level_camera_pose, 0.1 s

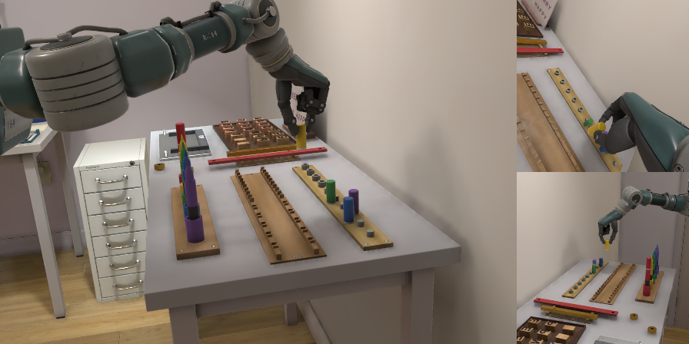R 63 211 934, 1 100 0, 81 -1 58, 4, tips 15 33 124, 16 61 125, 7 44 65, -9 40 58, -21 40 52. Base. Camera 1177, -2 30 95, 100 7 0
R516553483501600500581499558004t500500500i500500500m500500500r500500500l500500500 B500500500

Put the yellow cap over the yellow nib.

R505547487500600500581500559000t501509497i501492498m500501498r499501499
